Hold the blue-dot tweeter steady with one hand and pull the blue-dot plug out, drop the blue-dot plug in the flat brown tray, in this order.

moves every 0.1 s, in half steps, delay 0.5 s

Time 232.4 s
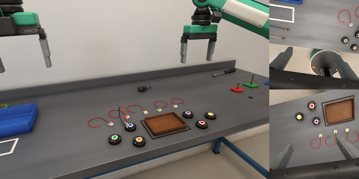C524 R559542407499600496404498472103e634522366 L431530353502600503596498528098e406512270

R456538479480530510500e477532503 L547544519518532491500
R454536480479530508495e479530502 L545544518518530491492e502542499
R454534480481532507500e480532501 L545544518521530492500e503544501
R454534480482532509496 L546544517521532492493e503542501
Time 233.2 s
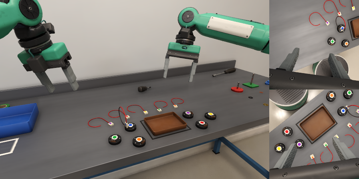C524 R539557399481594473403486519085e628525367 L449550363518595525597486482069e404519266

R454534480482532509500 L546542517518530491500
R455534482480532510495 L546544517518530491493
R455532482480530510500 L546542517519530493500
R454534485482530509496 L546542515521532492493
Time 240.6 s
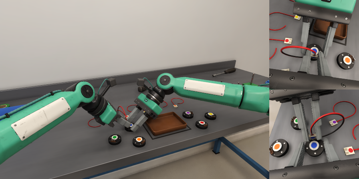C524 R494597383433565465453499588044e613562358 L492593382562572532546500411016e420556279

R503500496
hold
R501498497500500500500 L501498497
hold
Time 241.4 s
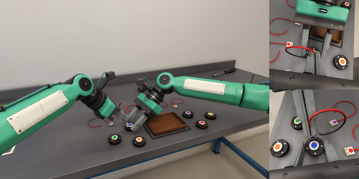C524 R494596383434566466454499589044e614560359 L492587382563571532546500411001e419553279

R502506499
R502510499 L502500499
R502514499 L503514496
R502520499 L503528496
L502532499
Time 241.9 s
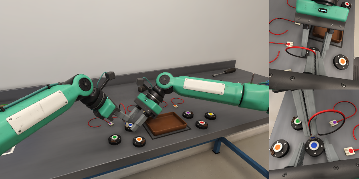C524 R494596382434566466454499589044e614560359 L492587382563571532546500411003e419553279

L500524500
L500512500
hold
hold
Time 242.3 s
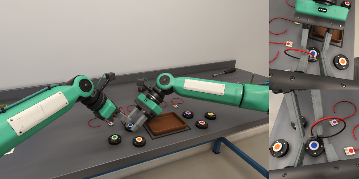C524 R494597383433566466453499588044e613561359 L492587382563571532546500411024e419554279

L500500500500500500476
hold
R502520499 L504500498500500500500
hold
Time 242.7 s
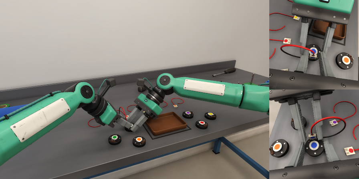C524 R494597383433565465453499588044e613561359 L492593381563571532546500411024e420556279

hold
hold
hold
hold
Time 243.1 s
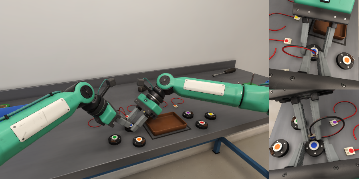C524 R494597382433565465453499588043e613561359 L492593382563571533546500411016e420556279

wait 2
L502498499
L502496499
L502494499
L502492499
L502488499
L502486499
L502482499
L502478499
L502474499
R502518499 L502482499
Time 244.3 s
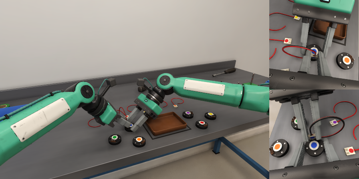C524 R494597382433565465453499588043e613561359 L492593382562571533546500411015e420556279

R502510499 L500484500
R502502499 L500482500
R502500499 L500486500
hold
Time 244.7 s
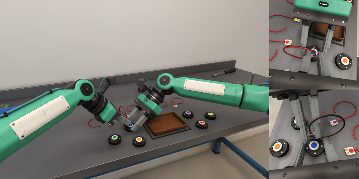C524 R494597383433565465453499588043e613561359 L492590381562571533546500411015e420555279

hold
hold
R502500499502500499515
hold
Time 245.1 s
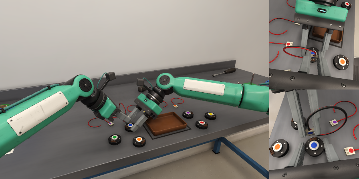C524 R494597383433566465453500588043e613561359 L492587382563571533546500411015e419554279

hold
hold
hold
hold
R504494498 L504496498
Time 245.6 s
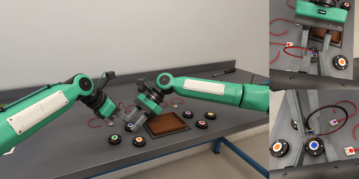C524 R494597383433566465453499588045e613561359 L492586382563571533546500411015e419554279

R516480505 L513484498499506507500
R531464514 L527474500499512512500
R552454524 L539478503497520517500
R567454532 L547492501497524521500
R577460538 L548498503496524524500e538468559
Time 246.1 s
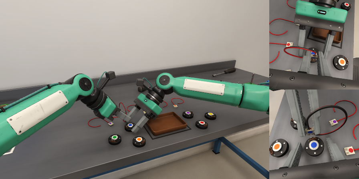C524 R494597383434567466453499588058e613561359 L492586382563571533546500411015e419554279

R582468540e548480503 L548500503496524524500
R583472542e547480501 L548500503496526524500
R586472542e544482498 L548500503498526523500
R583474542e540486496 L547502501498526523500
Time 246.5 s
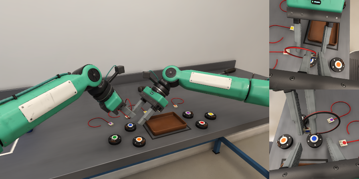C524 R500591386434567466454499589058e618558360 L497583382560576527539502408015e422550285

R582474540e537482497 L547500501496526524500
R573476535 L546500504496526524500
R565476533 L545500505498526523500
R553482525 L544506503498524523500
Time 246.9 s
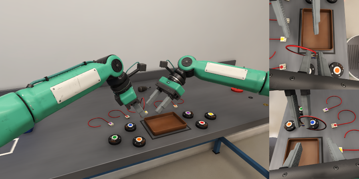C524 R519583396434567466454499589058e630554360 L508583383548587513518505402015e430544297

R540486518 L539514503497522521500
R522492509 L528530502498516514500
L515546499499510507500
L504548496
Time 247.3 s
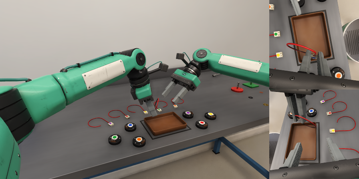C524 R536578404433566466454499589058e639550359 L518584384534594502497503400015e442538308

L499536498
R498496496 L499518498
hold
hold
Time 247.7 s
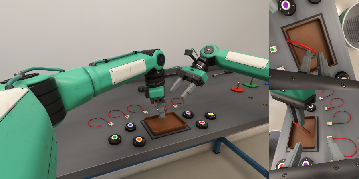C524 R543576408433566466453499588058e643548359 L526589386521598496483500401015e454535315

hold
hold
hold
L496498497
